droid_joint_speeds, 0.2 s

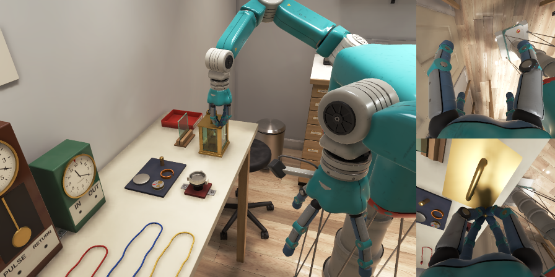R joints 114 57 -118 105 -65 59 92, 454 -228 141, 1 0 -100, -79 61 -1, 5, tips 0 -10 123, 9 0 123, 0 9 123, -10 0 123. L joints 81 98 -61 135 -67 91 -9, 299 341 234, 0 0 -100, 40 -91 0, 126, tips 0 73 123, 73 0 123, 0 -73 123, -73 0 123. Torso joints 505. Base. Camera 473 663 604, 2 -86 -51, -100 -1 -3

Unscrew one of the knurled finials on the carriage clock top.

[-0.23, 0.10, 0.31, 0.00, -0.17, 0.18, -2.18, 1.00, 0.000, 0.000, 0.000, -0.008, 0.000, -0.005, 0.000, -0.013, -0.008, 0.005, 0.000, -0.005, -0.01, 0.00, 0.00, 0.00, -0.01, -0.01, 0.00, 0.00, 0.000, 0.000, 0.000, 0.000, 0.000, 0.000, 0.000, 0.000, 0.000, 0.000, 0.000, 0.000, 0.002, 0.000, 0.000, 0.00]
